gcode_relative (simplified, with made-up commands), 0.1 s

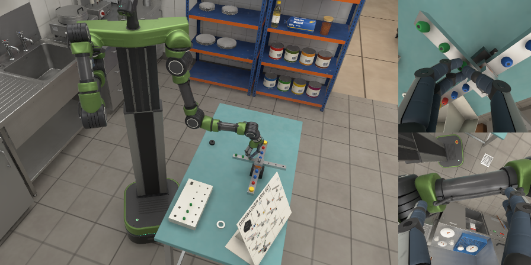R 253 -201 1659, 0 0 -100, 100 0 0, 126, tips 0 -75 146, 12 74 147, -12 74 147. L 265 650 987, 5 -16 -99, -18 97 -17, 0, tips 0 5 143, 12 -12 146, -12 -3 144. Base. Camera 1565 55 2451, -72 14 -68, 16 99 3

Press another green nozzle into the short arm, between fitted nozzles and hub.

T1 G91 G1 X-0.2 Y-0.6 Z0.0
T2 G91 G1 X-0.3 Y-0.4 Z-2.4
